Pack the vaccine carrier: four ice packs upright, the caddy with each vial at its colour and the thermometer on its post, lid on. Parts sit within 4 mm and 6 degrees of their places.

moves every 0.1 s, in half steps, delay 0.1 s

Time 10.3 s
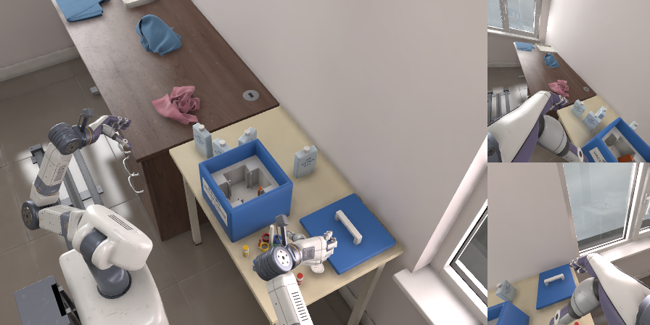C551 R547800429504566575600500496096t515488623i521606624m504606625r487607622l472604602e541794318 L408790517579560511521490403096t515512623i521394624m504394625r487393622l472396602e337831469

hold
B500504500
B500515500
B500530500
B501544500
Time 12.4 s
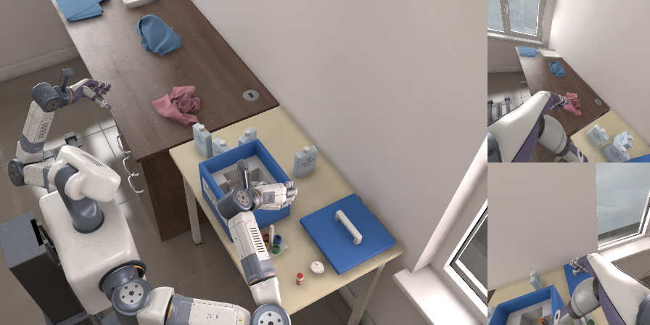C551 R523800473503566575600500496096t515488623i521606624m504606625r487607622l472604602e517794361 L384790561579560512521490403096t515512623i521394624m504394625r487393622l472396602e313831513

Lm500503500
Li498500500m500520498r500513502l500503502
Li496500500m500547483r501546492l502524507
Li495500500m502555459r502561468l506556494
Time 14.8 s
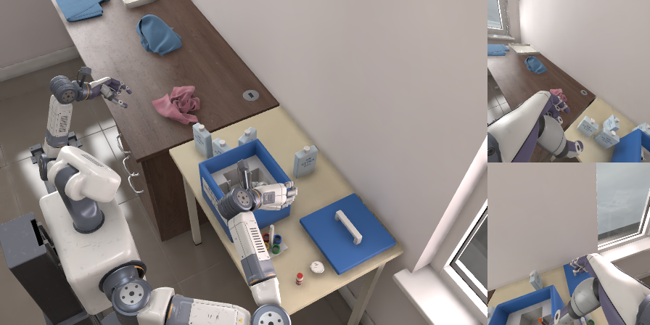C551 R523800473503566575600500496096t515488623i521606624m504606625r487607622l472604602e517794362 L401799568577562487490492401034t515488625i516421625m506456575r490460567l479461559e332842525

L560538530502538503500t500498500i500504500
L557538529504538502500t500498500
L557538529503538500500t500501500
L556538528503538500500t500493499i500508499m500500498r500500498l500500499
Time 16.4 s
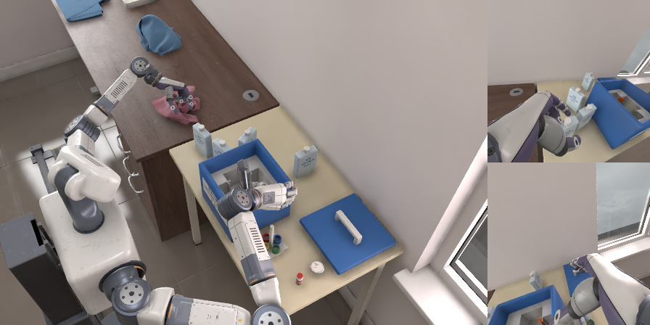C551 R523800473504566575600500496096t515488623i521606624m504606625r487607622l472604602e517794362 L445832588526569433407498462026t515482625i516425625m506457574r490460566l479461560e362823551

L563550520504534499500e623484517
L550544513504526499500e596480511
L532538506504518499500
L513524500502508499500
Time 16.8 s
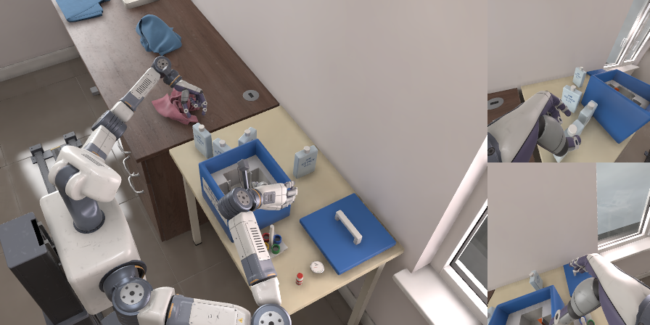C551 R523800473503566575600500496096t515488623i521606624m504606625r487607622l472604602e517794362 L455840591514570430402500480026t515482625i516425625m506457574r490460566l479461560e380820553

hold
L500502500500500500500
L500500500
hold
hold
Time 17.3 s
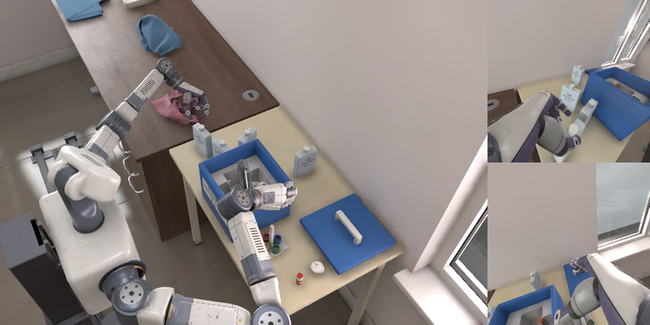C551 R523800473503566575600500496096t515488623i521606624m504606625r487607622l472604602e517794361 L456843590513571430402500482026t515482625i516425625m506457574r490460566l479461560e384820553

L503516498
L507532492
L509542488501500502500
L509540488t500494500i500505500
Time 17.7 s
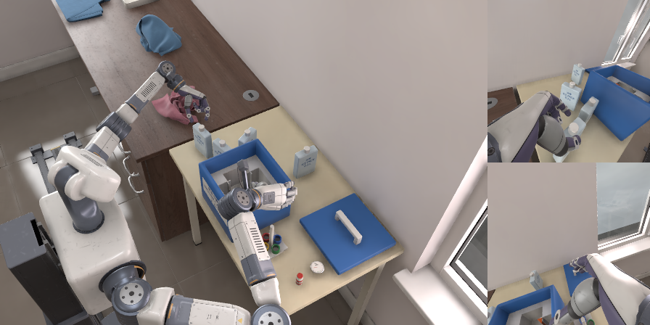C551 R523800473503566575600500496096t515488623i521606624m504606625r487607622l472604602e517794361 L457847589513571430402500482026t515482625i516425625m506457574r490460566l479461560e384822553

L504538489
L503530490t500494500i500505500
L501518494t500495500i500505500
Lt500496500i500505500
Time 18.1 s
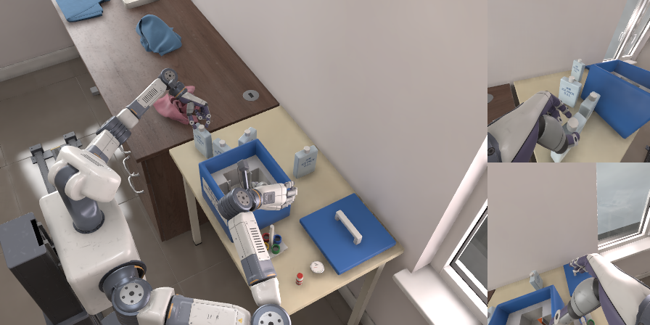C551 R523800473503566575600500496096t515488623i521606624m504606625r487607622l472604602e517794361 L457854587512571431402500482016t515475625i516431626m506457574r490460566l479461560e383826551

Lt500496500i500505500
Lt499495500i499501500
Lt499495500
Lt500495500
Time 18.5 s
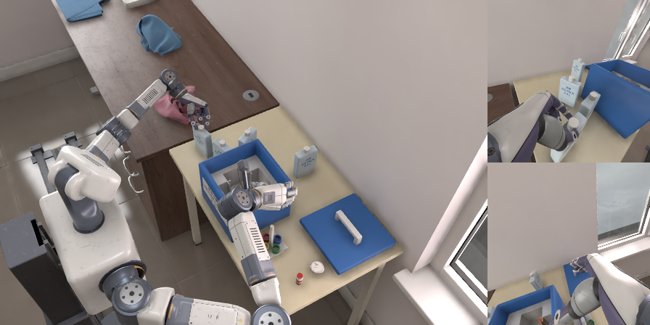C551 R523800473503566575600500496096t515488623i521606624m504606625r487607622l472604602e517794361 L458854587512571431402500482010t515470625i515434626m506457574r490460566l479461560e383826551

Lt500499499i500503499
Lt501488496i502516496m500500499r500500499l500500499
Lt503476491i505527490m500500497r500500497l500500497
Lt504468486i506533485l501500497
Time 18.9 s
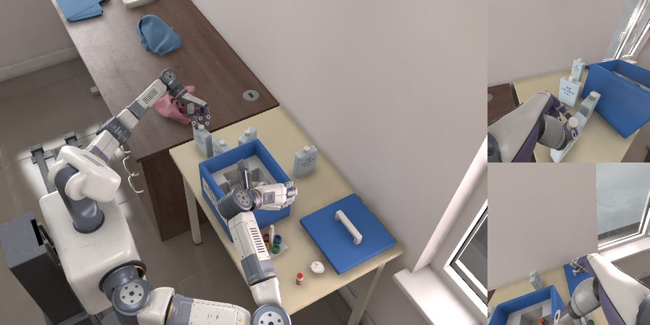C551 R523800473503566575600500496096t515488623i521606624m504606625r487607622l472604602e517794361 L458854587512571431402499482007t515468624i516436625m506456573r490460565l479461559e383826551

Lm500500497r500500497
Li503532485m500500497r500500497l501499498
Lm500500497l500500498
L500500500t505469486m500500497r500500497l500500498
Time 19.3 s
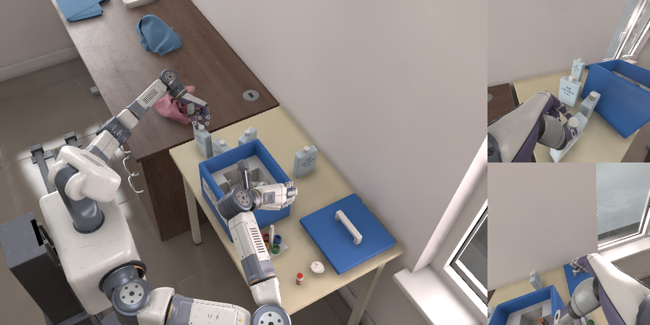C551 R523800473503566575600500496096t515488623i521606624m504606625r487607622l472604602e517794361 L458854587512571431402499482006t514467624i516436625m506456570r490460561l479460556e383826551

Lt504476491i504525490m500500497r500500497l500500498
Lt503484495i502517494m500500497l500499498
Lt502487496i500515495m500500497r500499497l500499498
Lt502481493i499521492m500500497l500499498
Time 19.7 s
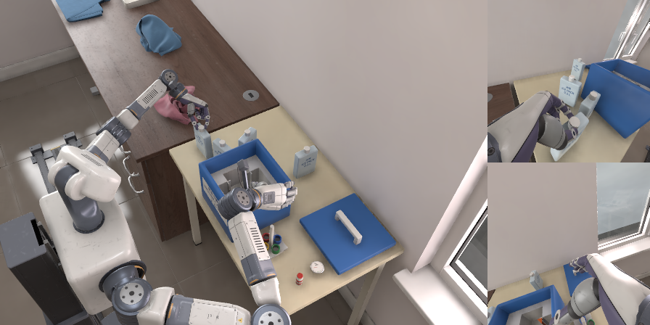C551 R523800473503566575600500496096t515488623i521606624m504606625r487607622l472604602e517794361 L458854587512571431402500482007t515468624i517436625m506456565r490460558l478459553e383826551

L499500498499498498500i502520493m500499498
L499500498t504480493r500498499l500499499
L499500498m500499499
Lt503486495i502515495l500499499
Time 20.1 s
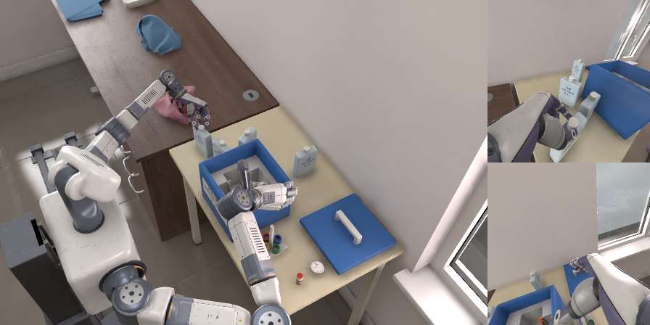C551 R523800473503566575600500496096t515488623i521606624m504606625r487607622l472604602e517794361 L457854587513571431402500481007t515468624i515436625m506455563r490458556l478458551e382826551

Lr499499499
hold
Lt502488497i502511497
Lt501496499i501504499r501500500
Lt500501500i500499500
Lt500503500i500497500
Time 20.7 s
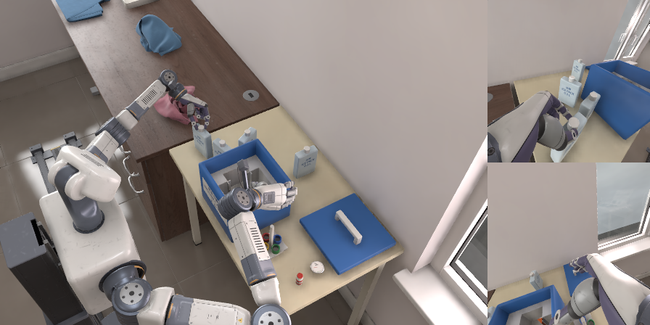C551 R523800473503566575600500496096t515488623i521606624m504606625r487607622l472604602e517794361 L457854587513571430402500481009t515469624i515435625m506455563r490457555l478458551e382826551

Lt500505500i500495500
Lt500513500i500488500m500501505r499501502l500501501
Lt500510500m500501506r499502506l501502505
Li500495500m500500506r499501504l501502507
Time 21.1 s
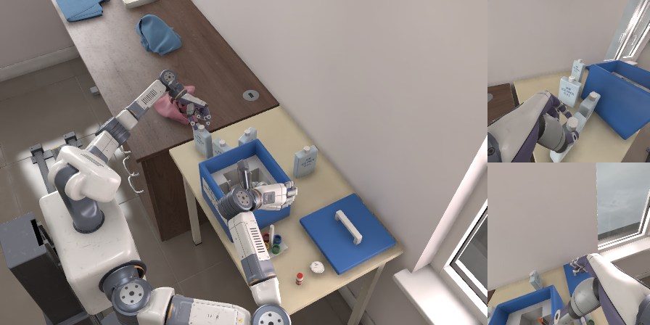C551 R523800473503566575600500496096t515488623i521606624m504606625r487607622l472604602e517794361 L458854587513571430402500481022t515478624i515426625m506456565r490458557l478458551e382826551

Lm500500506r500501507l501502505
Li500502500m500500505l500500503
Lm500501504r500501505l500500502
Lr500500502l500500502
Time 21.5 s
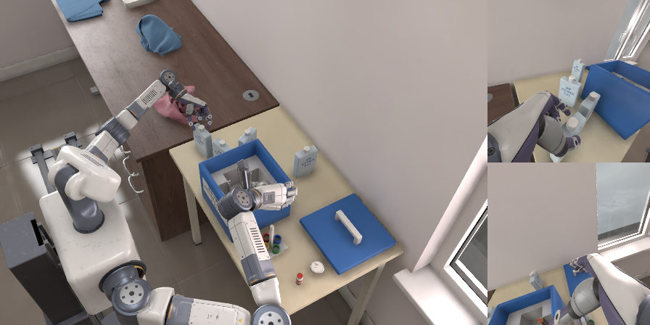C551 R523800473503566575600500496096t515488623i521606624m504606625r487607622l472604602e517794361 L458854587513571430402500481027t515482624i515424625m506456572r490460564l479460557e382826551

L500496500m500500501r500500501
L499480506
L497462512
L498454517
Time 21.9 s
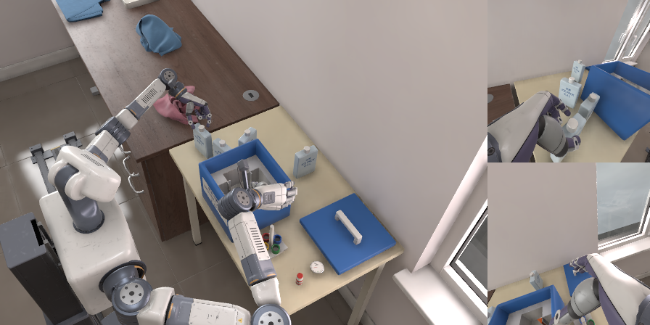C551 R523800473503566575600500496096t515488623i521606624m504606625r487607622l472604602e517794361 L457850588513571430402500481026t515482624i515425625m506456574r490460566l478461559e383825551

L496458515
L497474510
hold
hold
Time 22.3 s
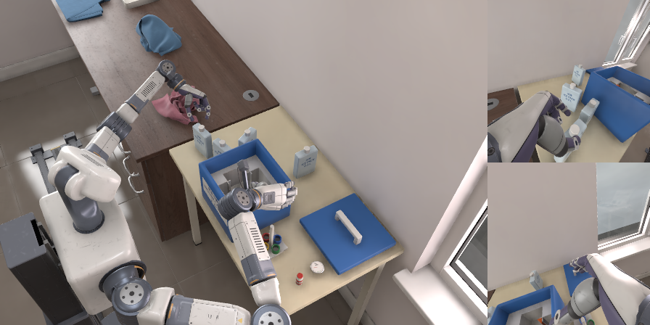C551 R523800473503566575600500496096t515488623i521606624m504606625r487607622l472604602e517794361 L457845590513571431402500481026t515482624i515425625m506456574r490460566l478460559e384821553

hold
hold
L502486499508502501500
L502476499514502502500
L500474497520500503500
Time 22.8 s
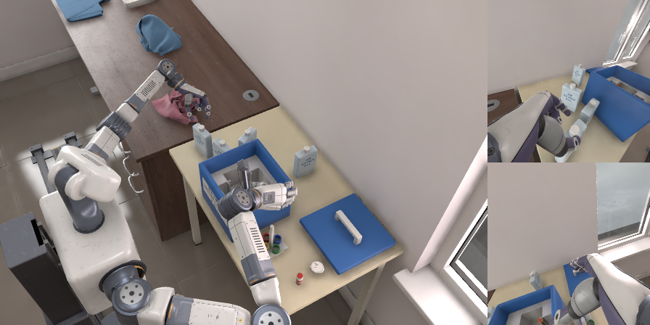C551 R523800473503566575600500496096t515488623i521606624m504606625r487607622l472604602e517794361 L457843590512573433402500482026t515482624i515425625m506456574r490460566l478460559e384821553

L501486494520500503500
L501502494517500502500
L502516493511502502500
L501516494
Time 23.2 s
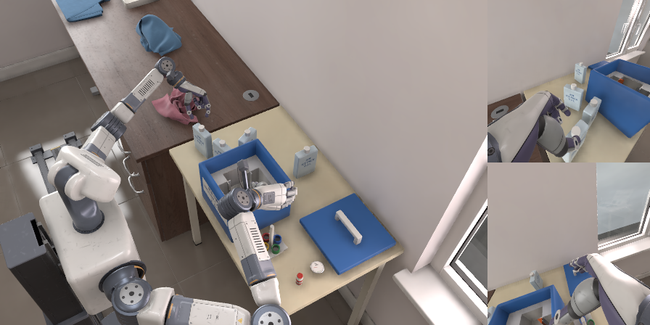C551 R523800473503566575600500496096t515488623i521606624m504606625r487607622l472604602e517794361 L457842589511581442402501482026t515482624i515425625m506456574r490460566l478460559e379821553

hold
hold
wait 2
L502516499501498502500
L504532495
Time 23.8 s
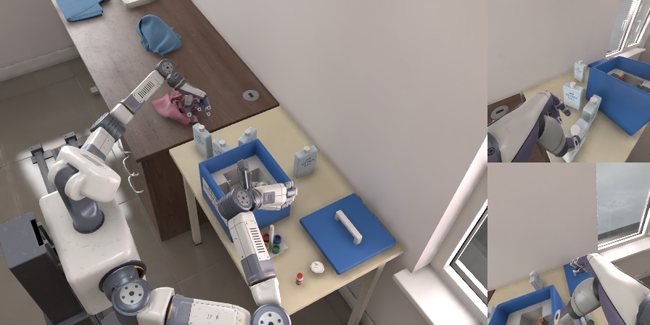C551 R523800473503566575600500496096t515488623i521606624m504606625r487607622l472604602e517794361 L457843589510582443402501483026t515482624i515425625m506456574r490460566l478461559e378823552

L504540489
L504540489t501495500i500505500
L503536490e489510496
L501530492i500505500
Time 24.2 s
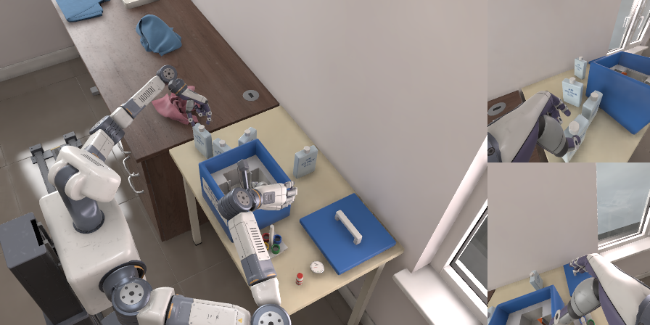C551 R523800473503566575600500496096t515488623i521606624m504606625r487607622l472604602e517794361 L458850587510582444402500482025t515481624i515426625m506456574r490460566l478460559e377826551

L500518497500498500500t500496500i500505500
Li500505500
Lt500496500i500505500
Lt500496500i500505500
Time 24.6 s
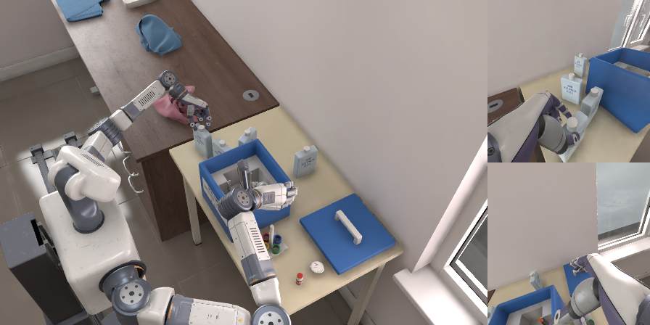C551 R523800473503566575600500496096t515488623i521606624m504606625r487607622l472604602e517794361 L458854587511582444402500481016t515476624i515432626m506456574r490460566l478460559e376827551

Lt500496500i500505500
Lt500496500i500501500
Lt499500500i500502499
Lt501489497i502514496m500500499r500500499l501500499
Lt502477492i504526490m500500497r500500497l500500497
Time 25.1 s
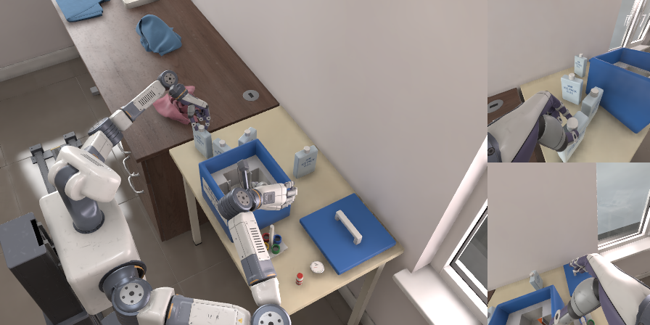C551 R523800473503566575600500496096t515488623i521606624m504606625r487607622l472604602e517794361 L458854587511582444402500481011t515472625i515435626m506456574r490460566l478460559e376827551

Lt503468486i506533484l501500497
Lm500500497r500500497
Lt503468486m500500497r500500497l501499498
Lm500500497l500500498
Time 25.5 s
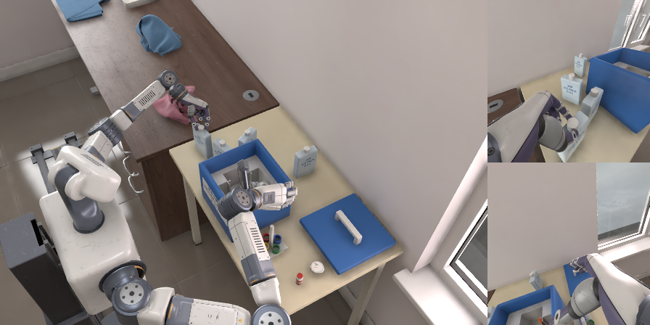C551 R523800473503566575600500496096t515488623i521606624m504606625r487607622l472604602e517794361 L458854587511582444402500481008t515470624i516438625m507456571r490460562l479460556e376827551

Lm500500497r500500497l500500498
Lt504469487i506532484m500500497r500500497l500500498
Lt504472489i505530487m500500497l500499498
Lt503480493i504522491m500500497r500499497l500499498
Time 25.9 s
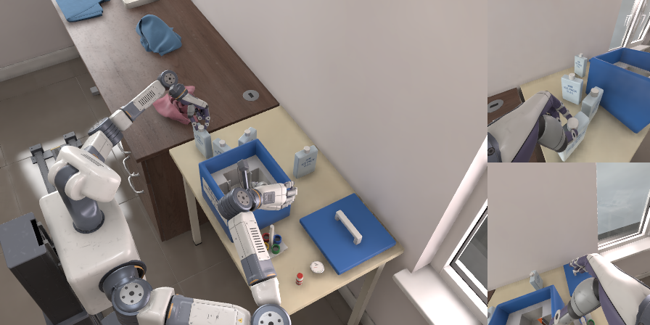C551 R523800473503566575600500496096t515488623i521606624m504606625r487607622l472604602e517794361 L458854587511582444402500481007t515470624i516438625m507456567r490460559l479460554e376827551

L500486497t502486496i502516495m500500497l500499498
L500464497
L500432497503502500500t503484496i501518494m500499498r499499499l500499499
L504404495503504500500t504480493i504521492r499498499
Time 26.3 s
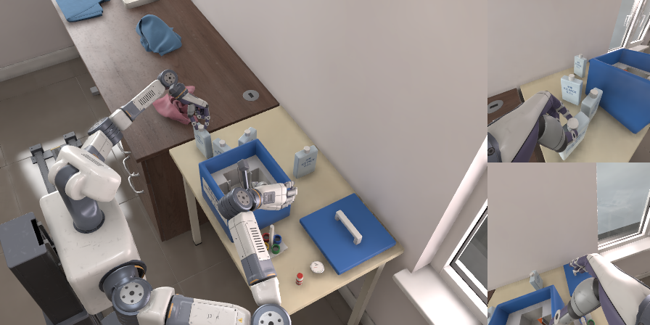C551 R523800473503566575600500496096t515488623i521606624m504606625r487607622l472604602e517794361 L458852586510582444402500481009t514471624i515438626m507456564r490459557l478459551e376826551

L506388485503504500500t504476492i504523491
L509384476504504502500t505473490i505526489
L514386465504506502500t505471488i505529486r500499500
L516390455504506502500t506468486i507532484
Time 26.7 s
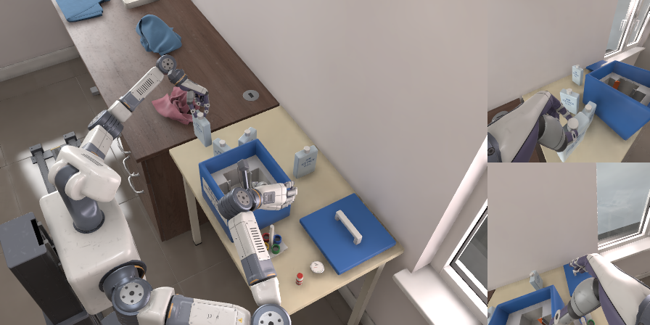C551 R523800473503566575600500496096t515488623i521606624m504606625r487607622l472604602e517794361 L459828583508584446401499484009t515470624i515438626m507455562r490457556l478458551e378817554

L522398443504506502500
L527404432504506502500i506532484
L531414422504506502500
L532426413504506502500
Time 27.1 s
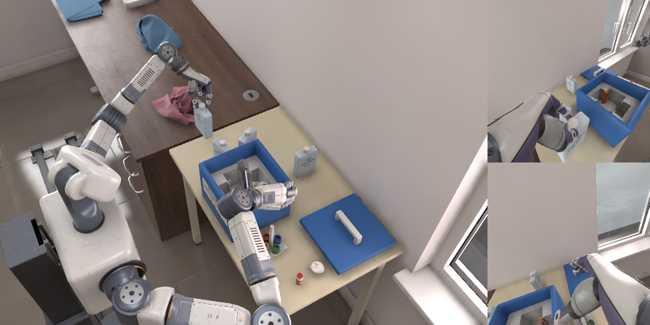C551 R523800473503566575600500496096t515488623i521606624m504606625r487607622l472604602e517794362 L463811573505585448401498488008t515470624i515438625m507455562r490457556l478458551e382813555

L536436405504506502500
L538446401504506502500e539486498
L540458397504506502500e538488497
L542470393504506502500
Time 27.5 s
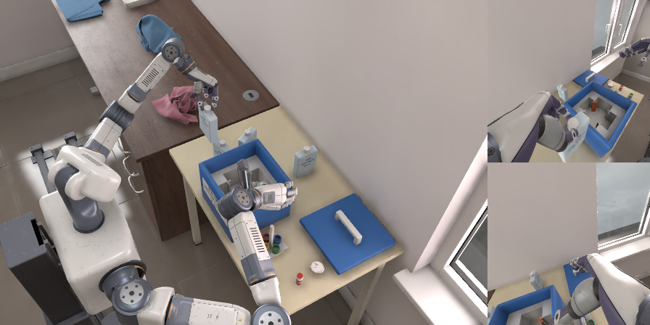C551 R523800473503566575600500496096t515488623i521606624m504606625r487607622l472604602e517794362 L471796552501588452400497492008t515470624i515438625m507455562r490457556l478458551e391809555

L541484392504506502500
L541496389506506501500
L541510392504506499500
L541524394503506500500
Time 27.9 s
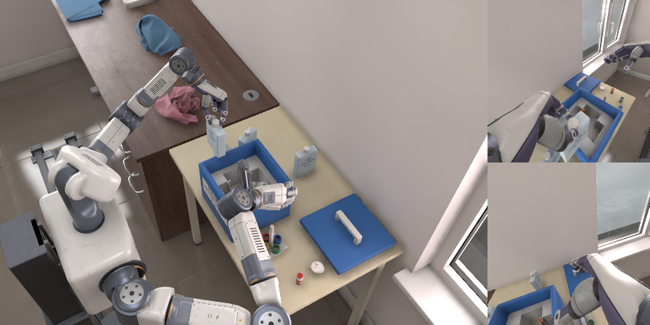C551 R523800473503566575600500496096t515488623i521606624m504606625r487607622l472604602e517794361 L479794532498589455400496496008t515470624i515438625m507455562r490457556l478458551e398810554

L536542408504504502500
L529560426504504502500
L518564451
L508556477500502500500
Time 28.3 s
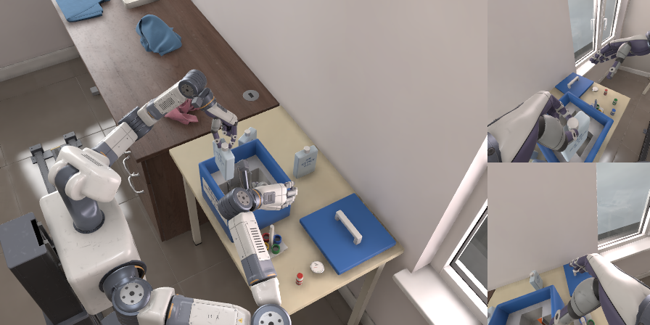C551 R523800473503566575600500496096t515488623i521606624m504606625r487607622l472604602e517794361 L486802513496590458400495499008t516470624i515438625m507455562r490457556l478458551e406814550

L501534494
hold
L498502501
hold
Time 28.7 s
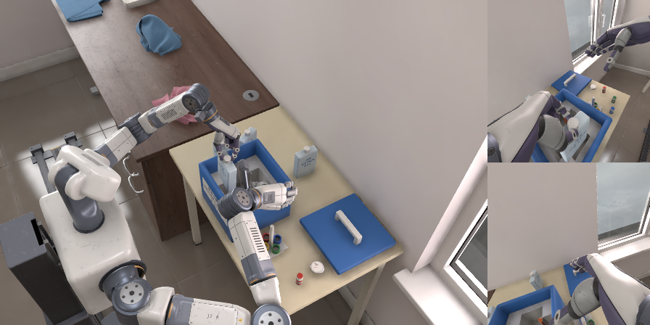C551 R523800473503566575600500496096t515488623i521606624m504606625r487607622l472604602e517794361 L487811510496590457400495500008t516470624i515438625m507455562r490457556l478458551e404819549

hold
L500496500
hold
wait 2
L497512500502496499500
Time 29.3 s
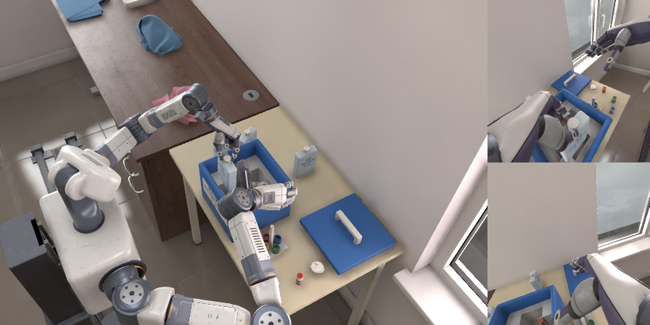C551 R523800473503566575600500496096t515488623i521606624m504606625r487607622l472604602e517794361 L487811510496590457400495500008t516470624i515438625m507455562r490457556l478458551e404819549

L496526498502490499500
L497536500500490500500
L501536502500492500500
L504534502
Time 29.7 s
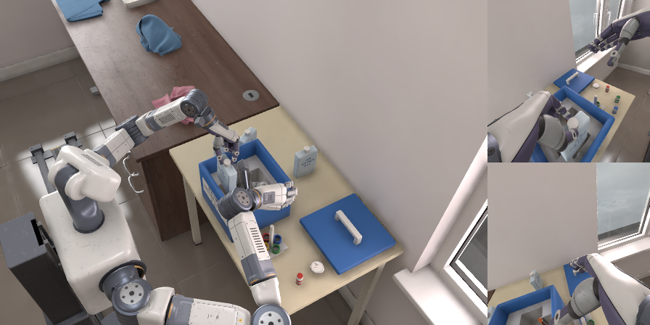C551 R523800473503566575600500496096t515488623i521606624m504606625r487607622l472604602e517794361 L487816510498591458400495495008t516470624i515438625m507455562r490457556l478458551e401822549

L503528500
L498518497
L496510491
L498504484
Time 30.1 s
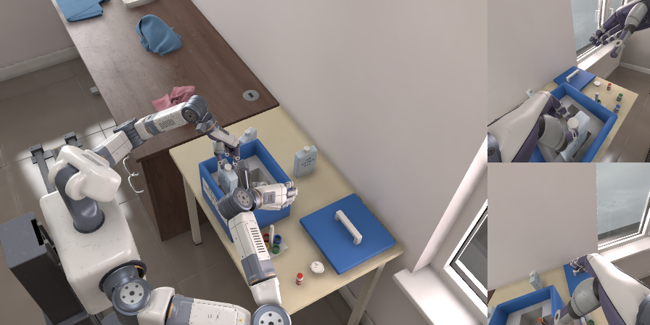C551 R523800473503566575600500496096t515488623i521606624m504606625r487607622l472604602e517794361 L487822509499591458400496494008t516470624i515438625m507455562r490457556l478458551e399825549

L503502478
L509504476
L512506479
L506514491497500500500
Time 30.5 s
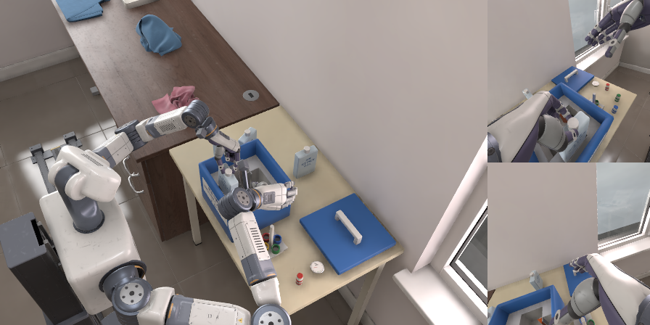C551 R523800473503566575600500496096t515488623i521606624m504606625r487607622l472604602e517794361 L488823505499591458400496494008t516470624i515438625m507455562r490457556l478458551e400826548

L501524504493500498500
L494536519488500497500
L493544528482500493500
L492546529480500493500
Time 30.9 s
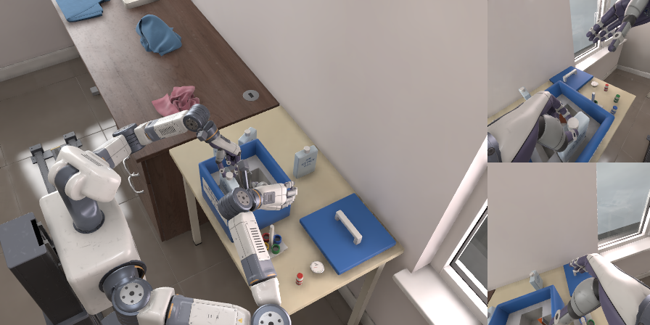C551 R523800473503566575600500496096t515488623i521606624m504606625r487607622l472604602e517794361 L488829507500588453400497494008t516470624i515438625m507455562r490457556l478458551e397829547

L492548526481500494500
L495554516488500497500
L498560507
L500558500
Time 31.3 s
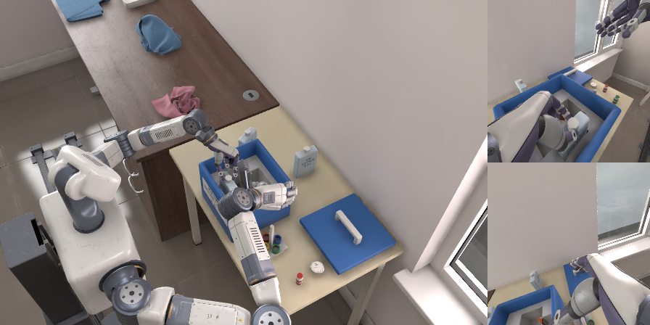C551 R523800473503566575600500496096t515488623i521606624m504606625r487607622l472604602e517794361 L487840511503582443400500494008t516470624i515438625m507455562r490457556l478458551e388836545

L500546500
L500524500
hold
L500502500
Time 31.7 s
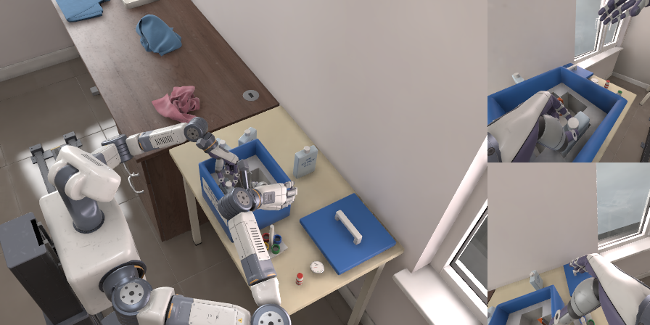C551 R523800473503566575600500496096t515488623i521606624m504606625r487607622l472604602e517794361 L487847511503582443400500494008t516470624i515439625m507455562r490457556l478458551e385839543

hold
hold
L500498500
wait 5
Lt503468486
hold
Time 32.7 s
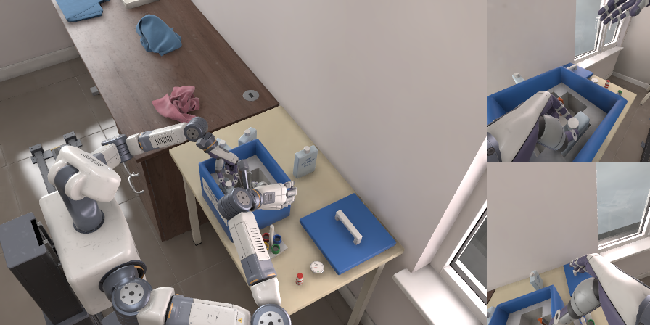C551 R523800473503566575600500496096t515488623i521606624m504606625r487607622l472604602e517794361 L487847511503582443400500494008t516470624i515438625m507455562r490457556l478458551e385839543

L500500500t502477492i504523491
L502502499t501493498i501507498
L502504499t501501500i500499500
Lt501503500i500497500
Lt501504500i500494500m500500501
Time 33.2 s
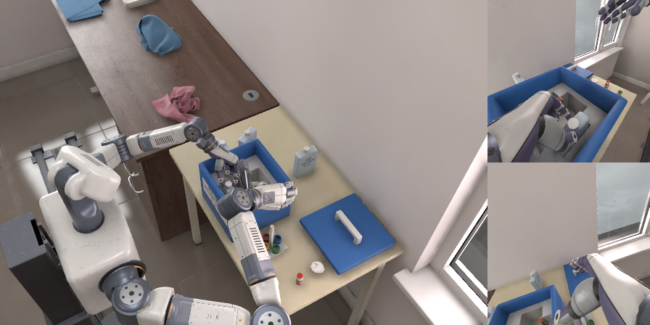C551 R523800473503566575600500496096t515488623i521606624m504606625r487607622l472604602e517794361 L487848511503582443400500494012t516473624i515437626m507455562r490457556l478458551e385839543

Lt500506500i500491500m500500502r500500503l500501501
Lt499506500i500494500m500501507r500501504l501502505
Lt499503500m500501508r500502507l500502504
Lt499500500m500501508r500501504l501502506
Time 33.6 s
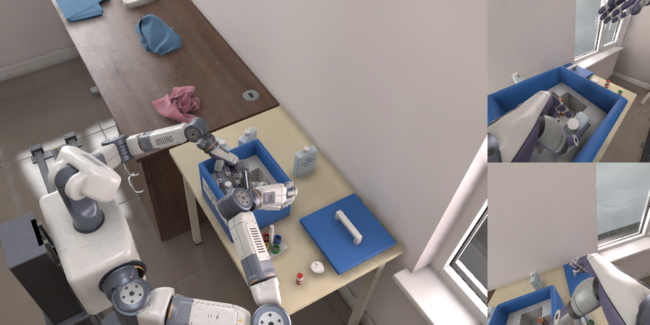C551 R523800473503566575600500496096t515488623i521606624m504606625r487607622l472604602e517794361 L487848511503582443400500494021t516479624i515429626m507456567r490458559l478460554e385840543

Lt500498500r500500503
L500494500r500500502l501500504
L500472500t500499500m499500502r500500502l500500502
L500452503502500499500t500504500i500496500
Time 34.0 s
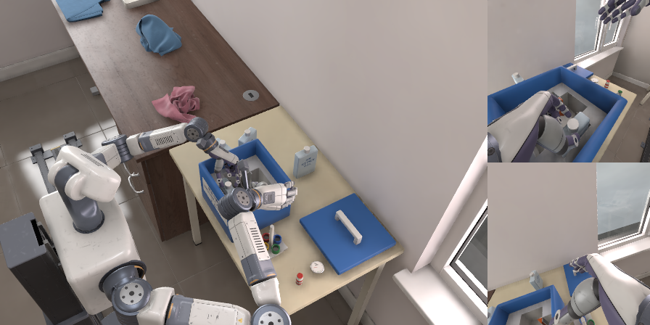C551 R523800473503566575600500496096t515488623i521606624m504606625r487607622l472604602e517794361 L487847511503582443400500494019t515477624i515429626m507457573r490459564l479461559e385839543

L503444518507500500500r500501501
L509450536516498501500r500501501
L518460564527498502500
L525470586534496502500
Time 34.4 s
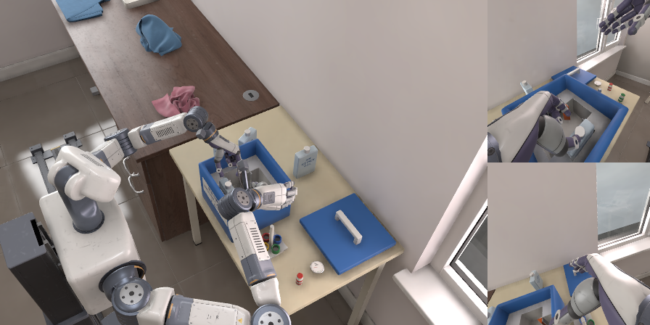C551 R523800473503566575600500496096t515488623i521606624m504606625r487607622l472604602e517794361 L489836518503588452400500493025t515481624i515425626m506457574r490459565l478461559e390832547

L527478595538494504500r500500501
L527486595541494504500
L526490591542494503500
L525494589542494503500
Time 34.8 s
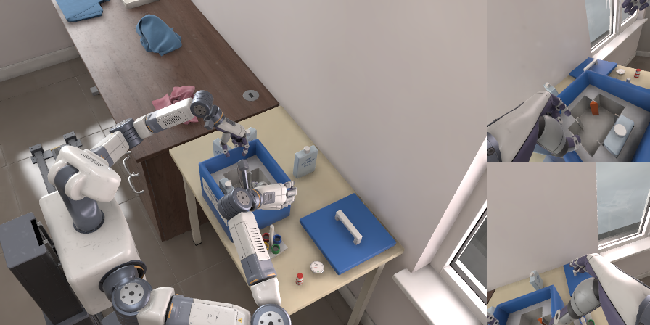C551 R523800473503566575600500496096t515488623i521606624m504606625r487607622l472604602e517794361 L495833538502598478401500489025t515481624i515425626m506457574r490459566l478461560e396824550

L525498589541496504500
L525502589541496504500
L526508591542494506500
L526516591542494506500
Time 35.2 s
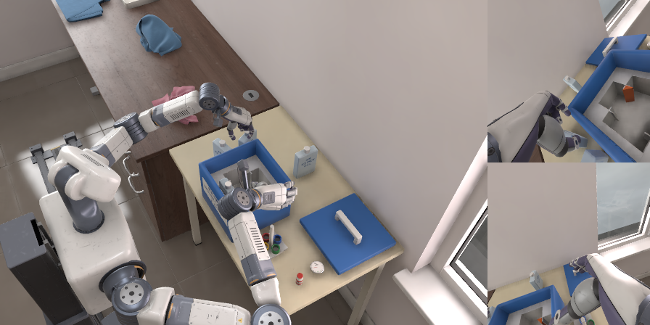C551 R523800473503566575600500496096t515488623i521606624m504606625r487607622l472604602e517794361 L499833556499600503401500487026t515481624i515425626m506457574r490459566l478461560e400820550

L526528591539494506500
L523538583535496504500
L515546559527496502500
L506546531517498502500
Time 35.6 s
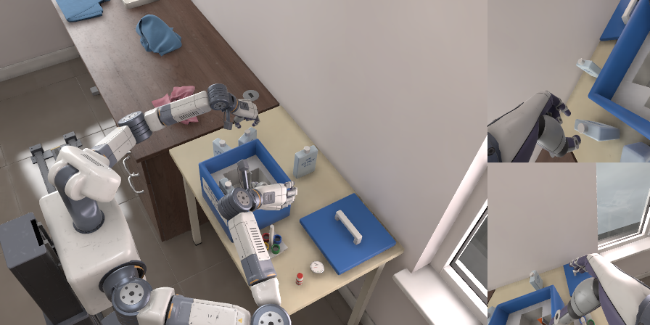C551 R523800473503566575600500496096t515488623i521606624m504606625r487607622l472604602e517794361 L503839574495596529401500483026t515481624i515425626m506457574r490459566l478461560e404817550

L501530512508500501500
hold
hold
L500500497
hold
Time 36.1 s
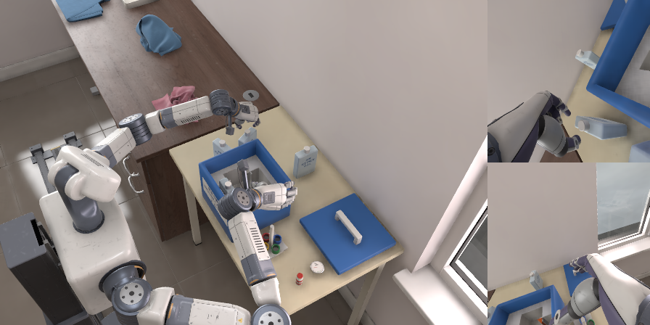C551 R523800473503566575600500496096t515488623i521606624m504606625r487607622l472604602e517794361 L504843577494594534402500483026t515481624i515425626m506457574r490459566l478461560e404819549

hold
L500502500
L501514502
L502528503500498500500
L501538504
